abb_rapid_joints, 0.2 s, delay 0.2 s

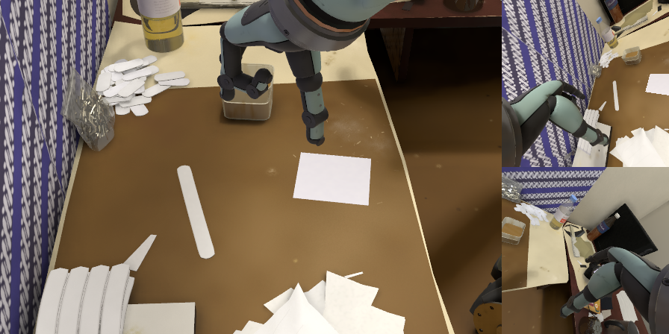R joints 60 19 -61 108 139 120 -145, 487 30 522, 0 0 -100, 100 0 0, 81, tips 13 -10 103, 18 89 104, 3 90 105. L joints -34 54 26 124 60 -38 25, 335 479 538, 0 0 -100, -100 -7 0, 52, tips 13 5 104, 13 -82 105, 5 -37 63. Torso joints 28. Camera 64 764 849, 52 -51 -69, -72 -69 -3
T_ROB_R: MoveAbsJ [60.4,18.9,-61.2,107.7,138.6,120.2,-144.6], vmax, fine, tool0;
T_ROB_R: g_MoveTo 80.6;
T_ROB_R: Set_thumb [12.6,-10.3,103.3];
T_ROB_R: Set_index [17.8,89.0,104.3];
T_ROB_R: Set_middle [3.4,89.6,105.3];
T_ROB_L: MoveAbsJ [-34.0,53.7,26.3,124.1,59.5,-38.4,25.2], vmax, fine, tool0;
T_ROB_L: g_MoveTo 52.4;
T_ROB_L: Set_thumb [12.8,5.5,104.1];
T_ROB_L: Set_index [13.0,-82.2,104.6];
T_ROB_L: Set_middle [4.7,-36.8,62.7];
Set_torso [28.3];

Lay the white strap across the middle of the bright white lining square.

T_ROB_L: MoveAbsJ [-10.4,45.8,17.0,120.0,45.0,-61.1,50.0], vmax, fine, tool0;
T_ROB_L: g_MoveTo 25.0;
T_ROB_L: Set_thumb [13.0,-14.1,90.4];
T_ROB_L: Set_index [13.1,-61.8,91.2];
T_ROB_L: Set_middle [4.7,-36.8,62.5];
